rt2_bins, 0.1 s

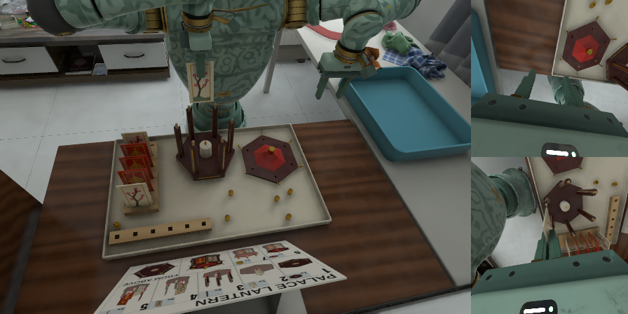R 369 -109 301, 0 1 -100, 100 -1 0, 2. L 438 255 249, 0 1 -100, -9 -100 -1, 52. Base. Camera 954 -164 721, -57 17 -80, 20 98 7

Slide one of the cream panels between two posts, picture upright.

0 128 128 126 128 128 128 254 128 128 128 128 128 128 134 128 128 128
